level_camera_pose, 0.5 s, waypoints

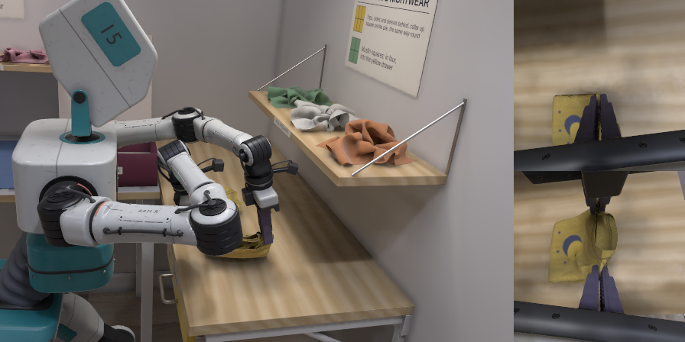R -48 628 1116, 41 90 17, 7 16 -99, 5. L 85 628 1147, 20 97 16, 32 9 -94, 6. Base. Camera 1504, 3 36 93, 100 -9 0
R488657529541590517507516401005 L521657537520597516532509406006 B500500500

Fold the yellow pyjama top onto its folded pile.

R485648533541590517507516402002 L518648542521597516532509406004
